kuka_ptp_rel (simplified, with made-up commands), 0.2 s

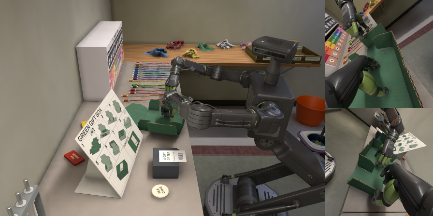R joints 73 44 -54 79 109 -84 -54, 520 -184 71, 2 13 -99, 7 99 13, 25, tips 16 21 105, 16 78 107, 6 44 74, -10 40 66, -21 39 60. L joints 100 26 -105 89 110 -43 -19, 504 -5 17, 1 0 -100, -28 96 -1, 69, tips 16 -5 124, 20 -88 125, 4 -90 125, -13 -89 121, -27 -91 108. Torso joints 239. Base. Camera 296 1264 804, 17 -86 -49, -98 -21 2

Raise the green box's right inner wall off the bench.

R: PTP_REL {A1 -0.41, A2 0.50, A3 0.27, A4 -0.46, A5 0.21, A6 -0.31, A7 -0.99}
R: GRIP(25.4)
L: PTP_REL {A1 0.03, A2 -0.12, A3 -0.03, A4 -0.05, A5 -0.03, A6 -0.01, A7 0.09}
